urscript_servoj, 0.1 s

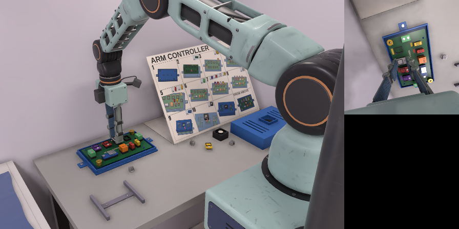R joints -6 67 -7 60 8 53 89, 673 33 46, 0 0 -100, -100 1 0, 29. Torso joints 408. Base. Camera -210 449 598, 72 -52 -45, -59 -81 -1
servoj([-0.1120, 1.1732, -0.1190, 1.0533, 0.1347, 0.9201, 1.5600])
rq_move(202)
set_torso([0.408])
set_base([0.000, 0.000, 0.0000])

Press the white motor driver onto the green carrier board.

servoj([-0.1111, 1.1825, -0.1187, 1.0507, 0.1353, 0.9127, 1.5589])
rq_move(254)
